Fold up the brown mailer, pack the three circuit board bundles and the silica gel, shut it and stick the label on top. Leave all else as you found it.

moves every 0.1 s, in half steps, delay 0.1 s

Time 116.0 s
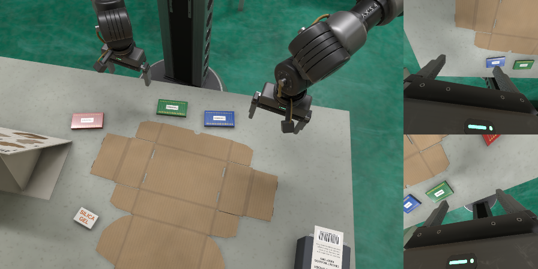C564 R451704398500600500407500536110e422673466 L552683349500600500407500536110e599601383

hold
R500496500
R500488500e500488500 L500502500e498494500
R500480500e500478500 Le498488500
R500474500e500470502 Le496484499
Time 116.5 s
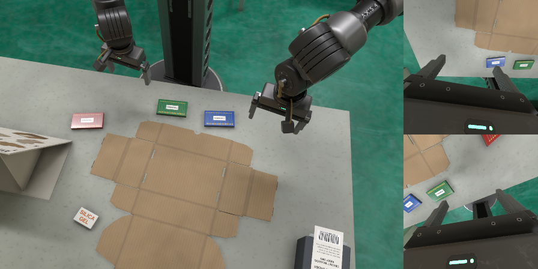C564 R451702398500600500407500536110e422670466 L552683349500600500407500536110e599600383

R500470502e500470502 Le496482501
R500470502e500470502 Le496482501
R500476500e500476500 L500498500e498486502
R500486500e500484500 Le500490502
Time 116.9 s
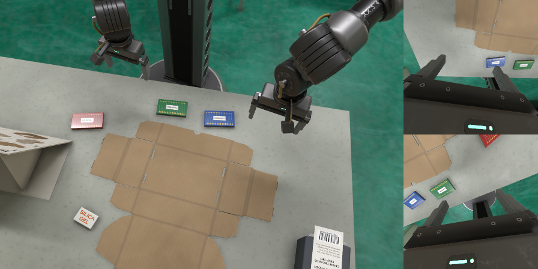C564 R451696398500600500407500536110e422664466 L552683349500600500407500536110e598597383

hold
hold
hold
hold
R486504498474490511500 L485508510498510502500
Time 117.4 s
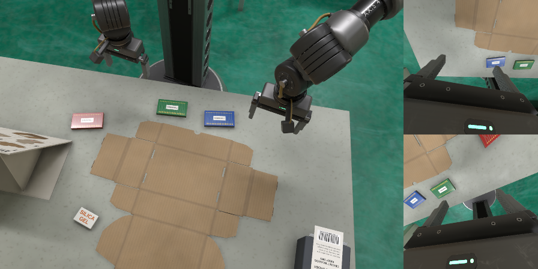C564 R451695398500600500407500536110e422663466 L552683349500600500407500536110e598596383

R474506499451478520500 L469518522495522505500e498498498
R467508506445468523500 L456526530493532507500
R467508508448464523500 L449526534493534507500
R468510512458462525500 L449532536493536507500
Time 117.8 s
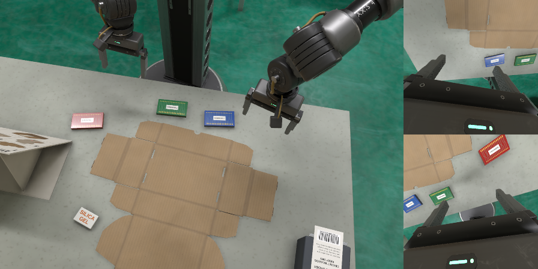C564 R447696398490595472403497523110e403665470 L547687353497600497413499549110e597597383

R470510512469462524500 L451532534493538509500
R470512514475464521500 L451534534493538509500
R470512516481466520500 L451532534493536509500
R467512520489466521500 L449528536493536507500
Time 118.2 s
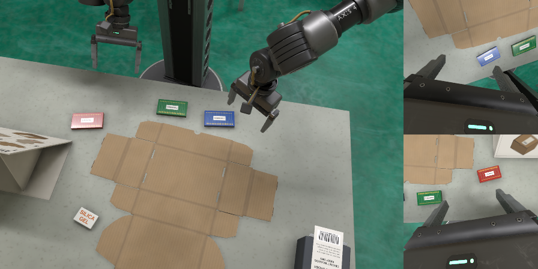C564 R441699401486582444402482498110e374649453 L536694360490599493430498571110e596602384

R469512522495464520500 L447524537493536507500
R469512522500466516500 L446522539493536509500
R471510522504466515500 L446522539493536509500
R471510524506466513500 L449520538493536509500
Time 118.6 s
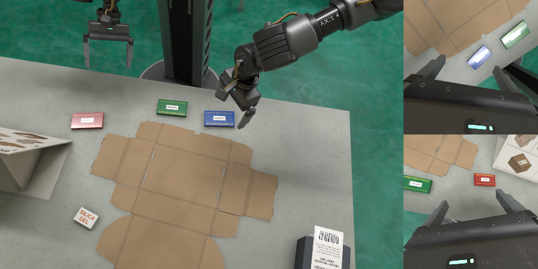C564 R433701405492576436410467473110e366627434 L523700369481598492455499589110e592610384

R470510526511464511500 L444516539493538509500
R473508525513464510500 L444512539493536507500
R470508526515466508500e492432467 L444508541493536507500
R468506528518466504500e468448496 L442504543493536509500
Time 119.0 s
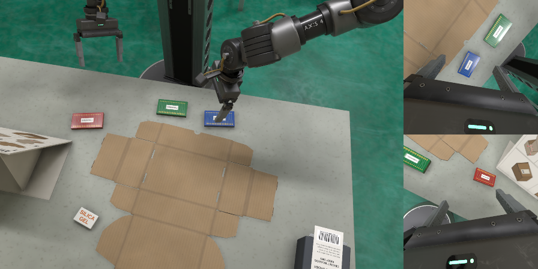C564 R428703410500579439421463451110e367614425 L512704376475596493478501598110e588614384

R468506532520464503500e440466526 L444502543493536509500
R468502530520462501500e428472543 L442500545493538509500
R470502530521462497500e427474551 L442498543493538507500
R472502529519464494500e430476553 L444500543493536507500
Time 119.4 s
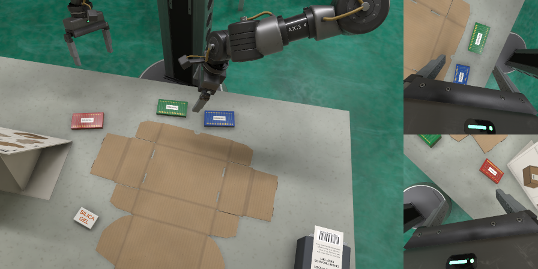C564 R420704417515588455442471424110e352604431 L498704387466594496509507599110e581621382

R474500527519464492500e438480554 L446500539493534507500
R479500523517470492500e451486548 L455500534493530507500
R481500520513476494500e465490538 L464498526495524505500
L480498515497514504500
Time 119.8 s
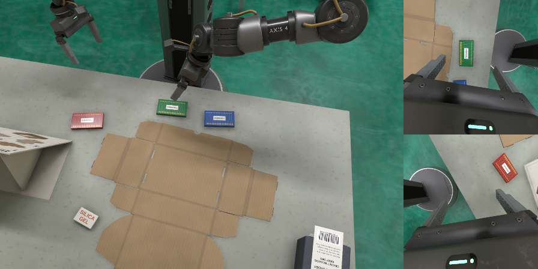C564 R415704422527591470459483410110e343602439 L488704393462592500530513595110e575625381

R497500504502496498500
R500500500
L502500500
hold
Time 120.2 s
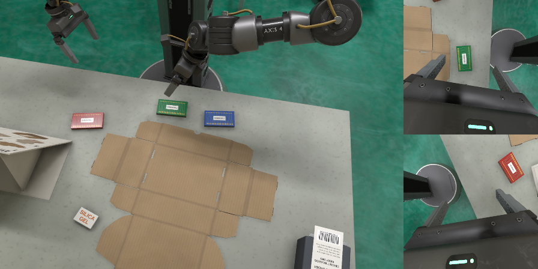C564 R414704423530592475465486408110e341601442 L486704395460592501536514592110e574626381

B500500505
B500500514
B500500526
R504498499 B500500536
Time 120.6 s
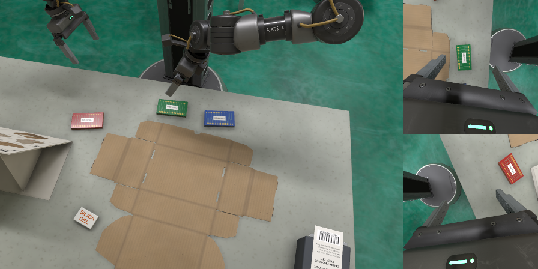C564 R415704422531592475466486407110e342601439 L487704396460592500534514593110e576626383

B500500545
B500500553
L502500500 B500500560
R500500500 B500500567
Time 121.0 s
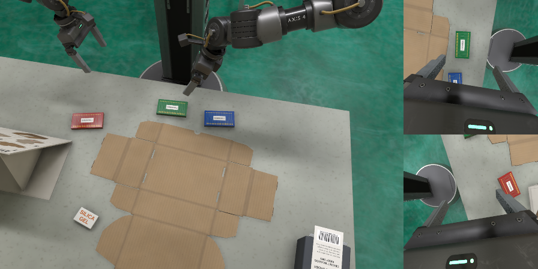C564 R427704413534592480481486403110e353601415 L502704398461592494519514597110e593626401

B500500572
L502500501 B500500576
R502500501 B500500578
R502500501 B500500581
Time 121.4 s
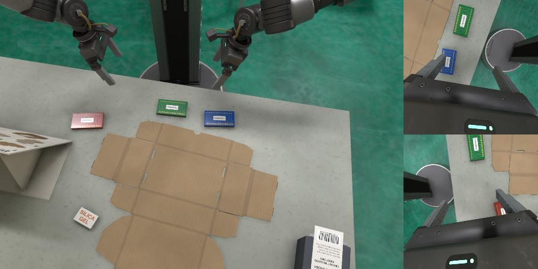C564 R445704403538592488502486401110e374601388 L522704405463592486498514599110e611626430

B500500579
B500500578
B500500575
B500500571
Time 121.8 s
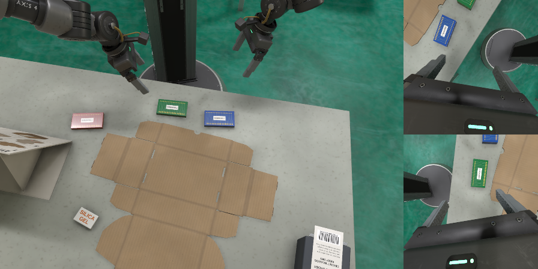C564 R464704398539592496523486404110e394601371 L539704416467592478477514596110e619626454

B500500565
B500500558
R497500500 B500500552
B500500542
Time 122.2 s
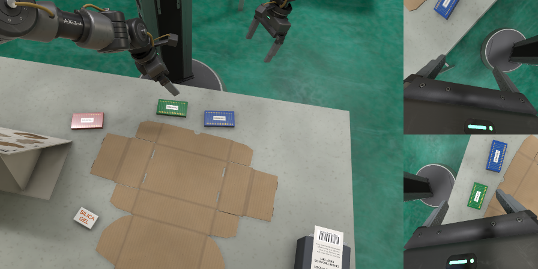C564 R483704396539592504542486410110e419601356 L553704429472592472458514590110e624626483

B500500533
B500500523
R497500499 B500500513
L496500498 B502500504
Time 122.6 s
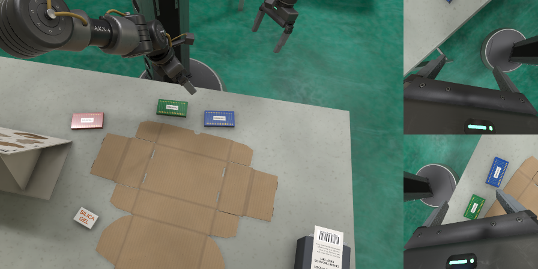C564 R493704397539592508551486415110e434601351 L559704437475592469449514585110e624626498

B511500500
B523500499
B535500499
L507504492 B546500499
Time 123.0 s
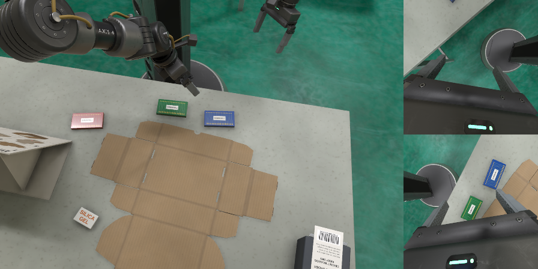C564 R496704392539592508552486416110e439601342 L562704433475592469448515584110e628626491

B554500500
B560500500
B563500500
B563500500
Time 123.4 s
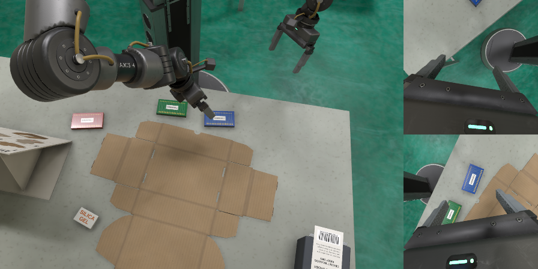C564 R508704374539592509552486416110e449601327 L573704414475592469448514584110e638626475

B560500500
B554500500
B546500500
B536500500
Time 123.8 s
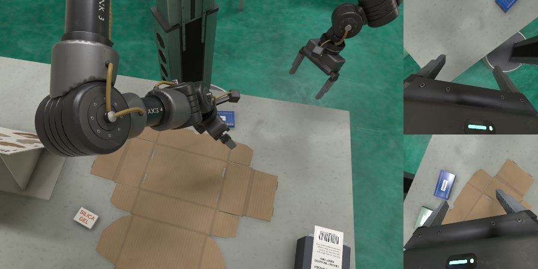C564 R522704351538592509552487416110e462601305 L587704391475592469448514584110e652626453

B525500500
hold
B502500496
B500500486
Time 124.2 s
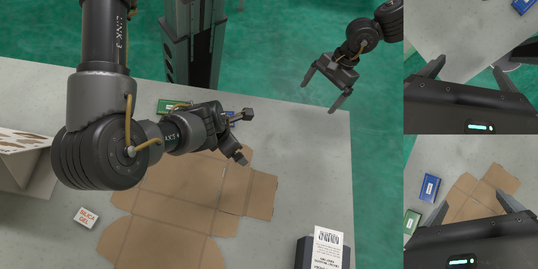C564 R528705341538592509552487416110e468601295 L593705381475592470448514585110e657626443

B500500474
R498502497 B499500462
B500500453
L498500497 B500500444
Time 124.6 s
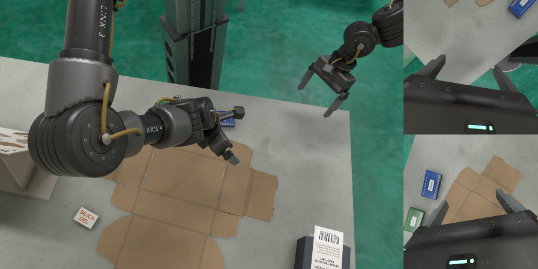C564 R521704342539592506546486412110e458601299 L589704377473592471454514588110e658626433

R497498502 B500500436
B500500430
L499498501 B500500425
B500500422
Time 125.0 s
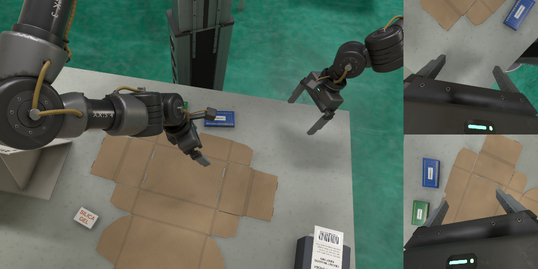C564 R503704342540592499528486405110e434601311 L576704364468592477472514595110e655626406

L499500499 B500500422
B500500423
B500500426
B500500431
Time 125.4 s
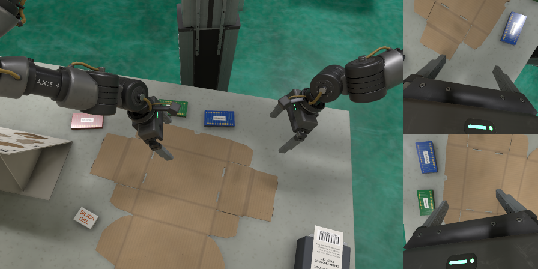C564 R481704347538592489505486401110e407601334 L558704351463592485495514599110e644626374

B500500437
B500500445
B500500454
L502500501 B500500464
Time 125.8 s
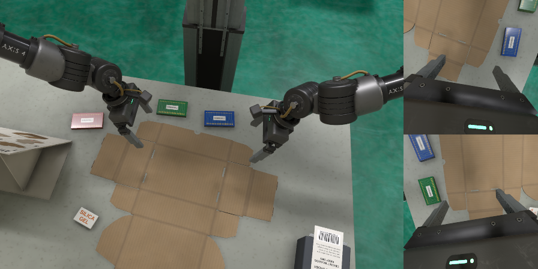C564 R464704355535592482486486402110e389601357 L540704344461592492514514598110e629626350

B500500475
R503500499 B500500487
L504500501
hold
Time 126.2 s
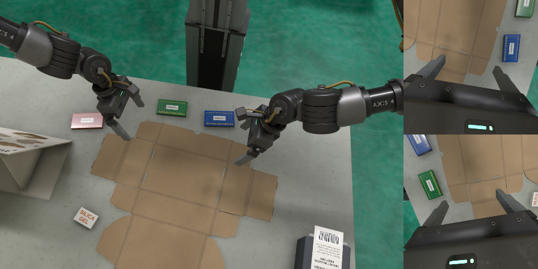C564 R458704359534592479478486403110e383601367 L533704342461592495522514597110e622626341

hold
hold
hold
E498499
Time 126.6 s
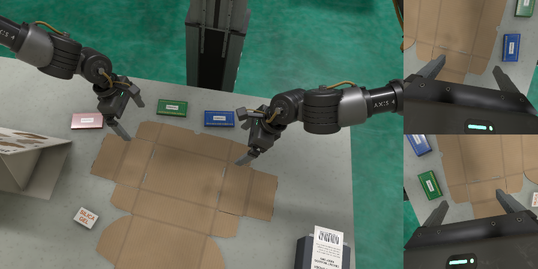C564 R458704359534592479478486403110e383601367 L533704342461592495522514597110e622626341

E481494
E452484
E421474
E404468
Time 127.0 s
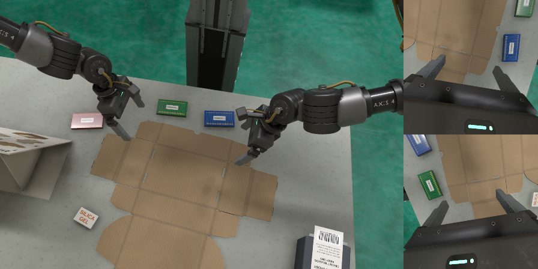C564 R458704359534592479478486403110e383601367 L533704342461592495522514597110e623626341

E407469
E432477
hold
hold
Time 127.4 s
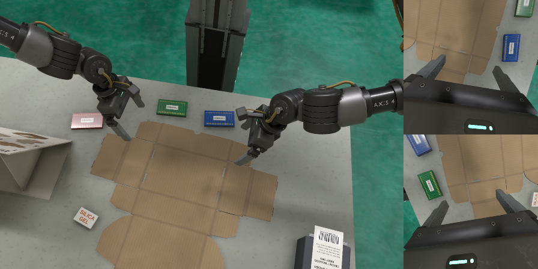C564 R458704359534592479478486403110e383601367 L533704342461592495522514597110e623626341

hold
hold
hold
hold
R505500503500500500460 L495500497
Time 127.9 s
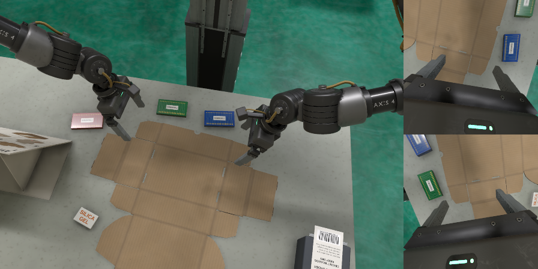C564 R458704359534592479478486403110e383601367 L533704342461592495522514597110e623626341

R529506511500500502460e512528499 L473506480
R557514521502502501460e529556499 L445512458502502500500
R575522529503502503460e545580500 L424518440
R584528533503502503460e564584493 L412526431502502500500
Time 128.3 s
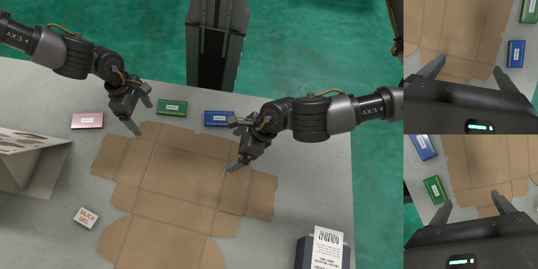C564 R467706363533592480478487403083e386607367 L525706336461592496523514596110e616627338

R586540535503504503460 L410538431502502500500
R586550535503504503460 L412548434502502500500
R582560534503502503460 L417558437502502500500
R573564532503502503468 L422564440
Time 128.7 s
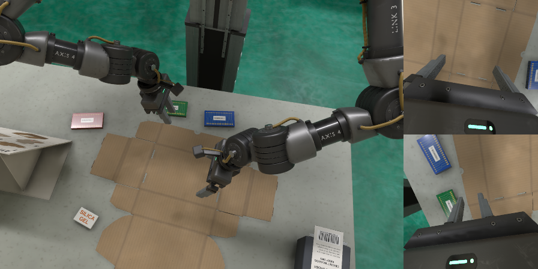C564 R485716370530594481476489404025e403624364 L506715321461592499524511596110e595631331

R557556525501502504500e571552506 L437556451500500498500
R546542520500502502500e559536505 L450544465500500498500
R526522512e532520505 L473524480
R509506504e509506502
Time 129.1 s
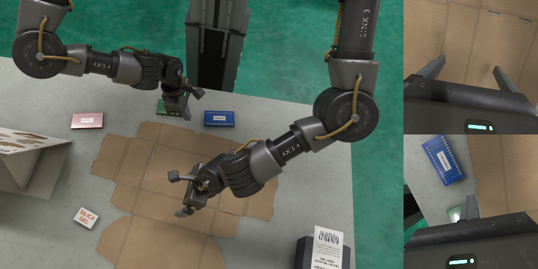C564 R497727376528594482475489404000e419637366 L493726311461592500525510596110e572635330

Re502500500
R500500500 L502500500
hold
hold
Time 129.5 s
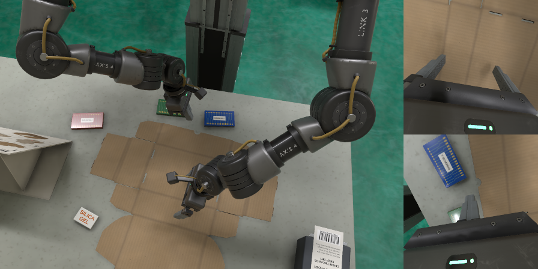C564 R497727376528594482475489404000e419637366 L493726311461592500525511596110e572635331

R500508498511500504500 L500524500512502497500
R501514496521500509500 L502542501521502495500
R501516494525500510500 L500534502516500496500
R499516494525500510500 L502518500
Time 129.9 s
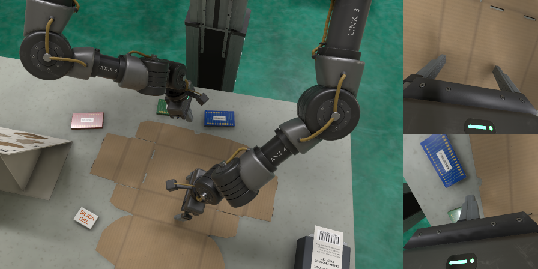C564 R497730375523597494475500403000e424636364 L493733311463593509526500597110e563635332

R500516498525500510500 L502512500
R502514500525500509500 L502512501
R500508498515500505500 L502518501
L502522501
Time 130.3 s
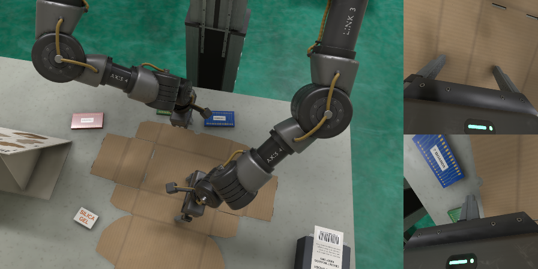C564 R497732375517598509475513404000e429636362 L493733311463592510526500597110e562635332

hold
hold
L502522501
hold
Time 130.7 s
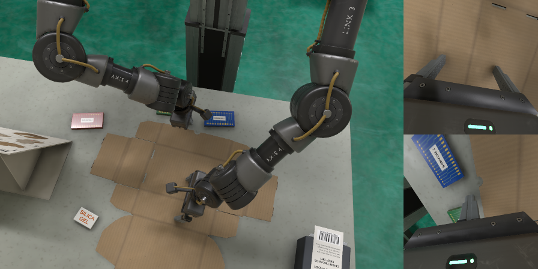C564 R497732375517598509475513404000e430635361 L493733311463592510526500597110e562635332

R499500494
hold
hold
hold
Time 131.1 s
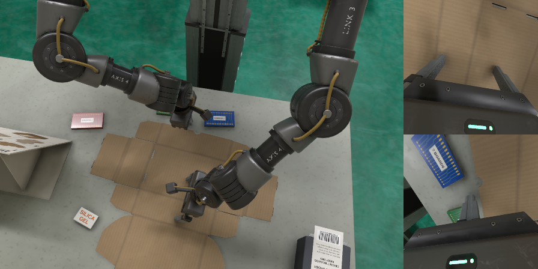C564 R497732374517598509475513404000e430635361 L493733311463592510526500597110e562635332

R497508488504498509500
R496514482506496517500 L502520501
R498512484505498513500
R497508488
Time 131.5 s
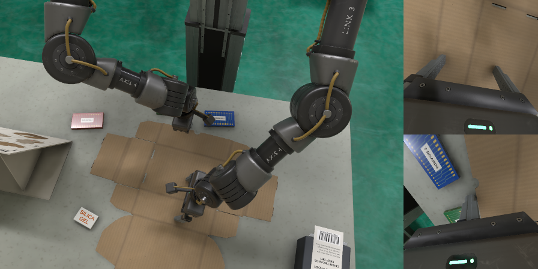C564 R497734372509599512475514404000e437635360 L493733311463592510526500597110e562635332

R495504489
R494502483
R496500482
R496496484
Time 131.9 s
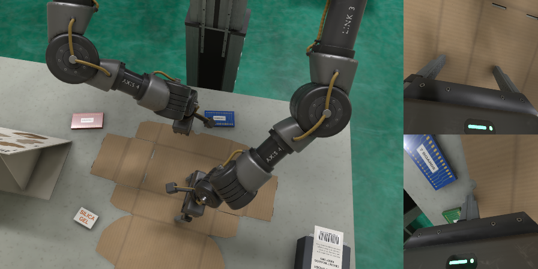C564 R496735371509599513475515404000e437635360 L493733311463592510525500597110e562635332

R496484484
R496472482
R494462475496500501500e493470479
R494458475
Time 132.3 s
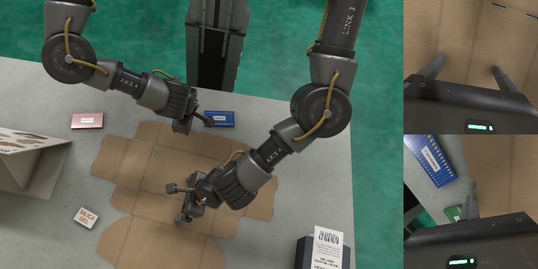C564 R496730370509599514475515404000e436633358 L493733310463592509525500597109e562635332

R501476496488500503500
R509506520479500505500
R507536521475500506500
R501552504473500506500
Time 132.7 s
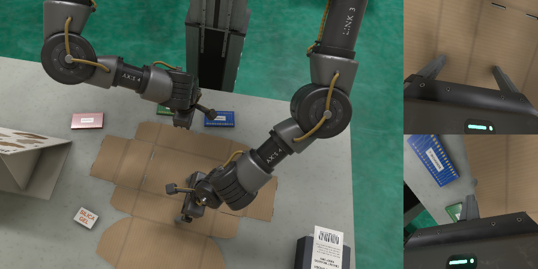C564 R497730372506600501475502403000e438633358 L493733310463592509525500597109e562635332

R495536487477500506500
R493508479482500502500
R495482479478498495500e488490493
R494464477471498490500
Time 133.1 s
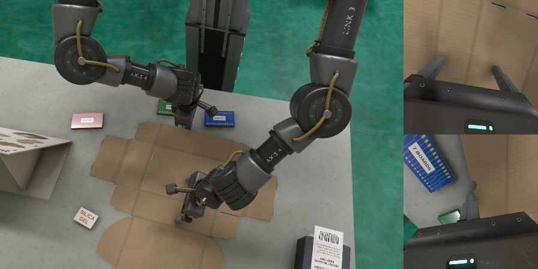C564 R496733370504599487475489404000e439636361 L493733310463592509525500597109e562635332

R490456467470500495500 L501520506
R488454460474500502500
R486458450482500504500
R484468442496502501500
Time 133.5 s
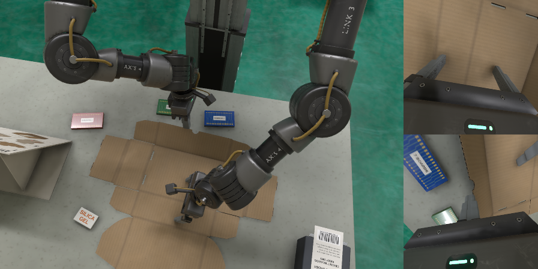C564 R495724365507595469476471407000e436634359 L493733310463593509525500597109e561635332

R481480437517500486500
R480488435534498471500e405434480
R480496433534498469500e420448490
R483506438527498475500e450470497
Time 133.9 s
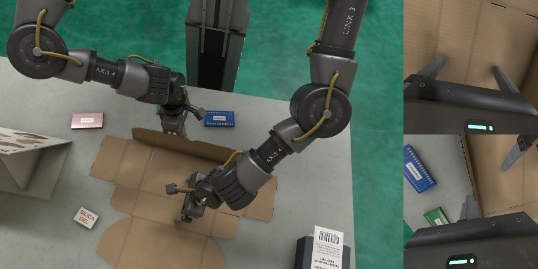C564 R492719354519597484475489404000e425624355 L493733310463592509525500597109e561635332

R485516444519500483500e472490503
R486520450509500487500
R489514470
R492506485
